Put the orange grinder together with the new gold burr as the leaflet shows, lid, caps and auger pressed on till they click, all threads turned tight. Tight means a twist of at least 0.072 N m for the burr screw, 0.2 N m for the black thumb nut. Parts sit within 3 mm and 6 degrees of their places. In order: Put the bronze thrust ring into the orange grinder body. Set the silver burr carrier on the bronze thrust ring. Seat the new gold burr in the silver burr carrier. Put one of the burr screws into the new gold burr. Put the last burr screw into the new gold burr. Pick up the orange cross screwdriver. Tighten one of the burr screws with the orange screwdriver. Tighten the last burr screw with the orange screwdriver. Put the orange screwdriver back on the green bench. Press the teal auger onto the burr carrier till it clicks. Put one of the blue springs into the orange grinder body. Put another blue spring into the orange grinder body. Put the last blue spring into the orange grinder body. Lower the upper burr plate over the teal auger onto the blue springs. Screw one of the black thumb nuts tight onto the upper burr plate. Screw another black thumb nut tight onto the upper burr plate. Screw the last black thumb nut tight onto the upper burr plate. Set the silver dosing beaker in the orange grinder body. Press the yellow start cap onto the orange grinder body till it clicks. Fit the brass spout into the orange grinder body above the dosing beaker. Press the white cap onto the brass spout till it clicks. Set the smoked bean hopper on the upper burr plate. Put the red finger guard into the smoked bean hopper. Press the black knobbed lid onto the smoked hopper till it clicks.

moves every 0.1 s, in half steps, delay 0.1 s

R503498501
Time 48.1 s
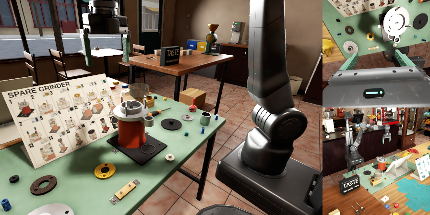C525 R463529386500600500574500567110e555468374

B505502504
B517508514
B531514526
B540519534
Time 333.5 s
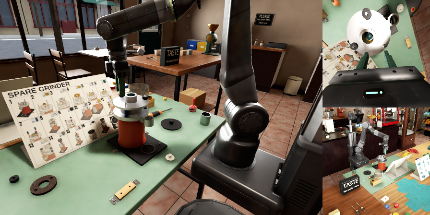C525 R462563411503600502547500412046e543463387

R407538439502426499500
R407540441502424499500
R410542442502422499500
R410546442503422501500
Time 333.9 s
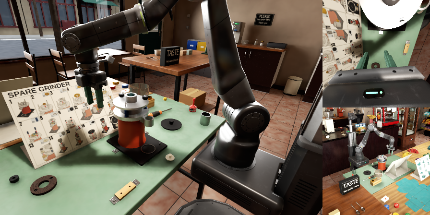C525 R441572397503600505587499451046e524471383

R410546442503420501500
R411548444503420501500
R411550446503422501500
R411552444503424503500
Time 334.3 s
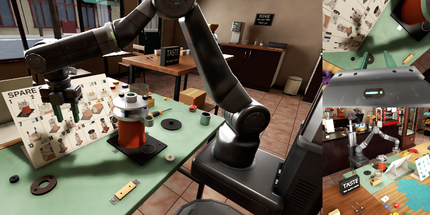C525 R421582384500600508600499510046e507483376

R412554443501426504500
R413558445501430504500
R414560447501432504500
R416562448501436504500
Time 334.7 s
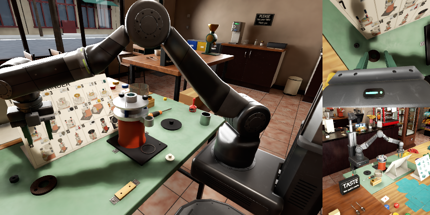C525 R401595372495600508580499560046e492500368

R423566450501444504500
R432568455501452504500
R453558471499464503500
R475544486499476503500
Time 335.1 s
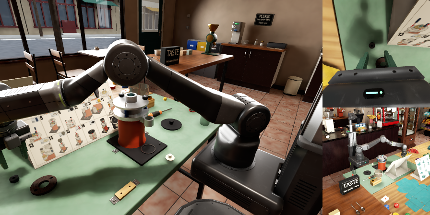C525 R385609361491599506550499587046e480521362

R490522495501488502500
R497506499501496502500
hold
R503498501
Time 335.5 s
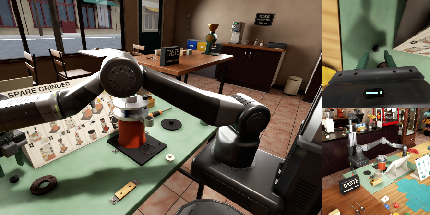C525 R383614360489599505542500591046e478529361

R503502501
R498516501
R494530500
R494540500
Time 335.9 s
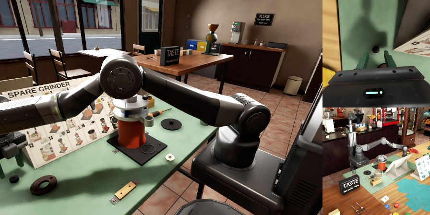C525 R382617360489599505542500591046e477530361

R496540501
R501534502
R503524501
R502512499
